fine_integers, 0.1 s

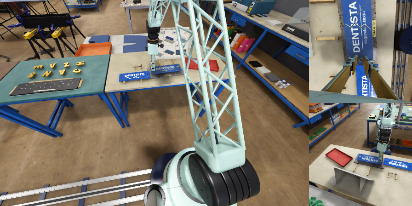R 899 83 951, 0 0 -100, -98 17 0, 26. Base. Camera 52 199 1565, 57 -9 -81, -15 -99 0
89928,8325,95107,-20167,24048,-57,2647,0,0,0

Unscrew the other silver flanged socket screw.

89925,8314,95110,-15451,27327,-65,2649,0,5,0
